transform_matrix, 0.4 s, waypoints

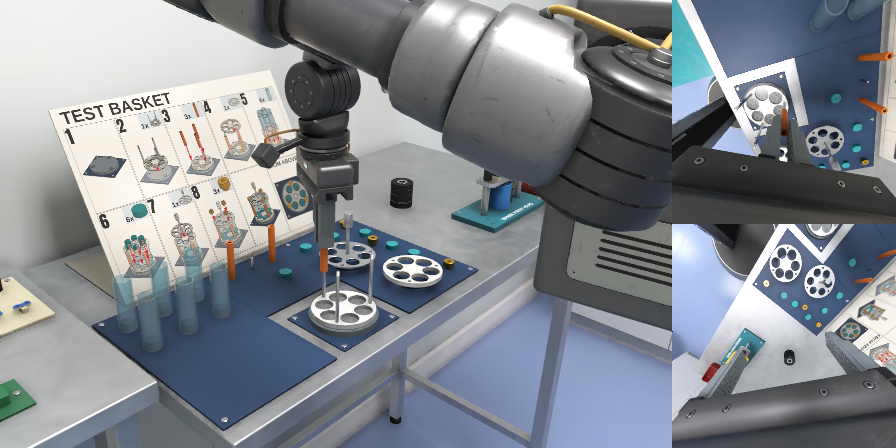R 450 -210 265, -1 0 -100, 74 67 0, 110. L 457 53 98, -1 -1 -100, 79 -62 -1, 10. Base. Camera -13 726 492, 51 -76 -42, -83 -56 1
right matrix: -0.669 0.744 -0.005 0.450 0.744 0.669 -0.001 -0.210 0.003 -0.005 -1.000 0.265; gripper: 0.110
left matrix: 0.617 0.787 -0.011 0.457 0.787 -0.617 -0.005 0.053 -0.011 -0.006 -1.000 0.098; gripper: 0.010
base: 0.000 0.000 0.000

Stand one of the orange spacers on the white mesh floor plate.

right matrix: -0.669 0.744 -0.006 0.450 0.744 0.669 -0.001 -0.210 0.003 -0.005 -1.000 0.265
left matrix: 0.617 0.787 -0.010 0.457 0.787 -0.617 -0.007 0.052 -0.011 -0.004 -1.000 0.056; gripper: 0.007
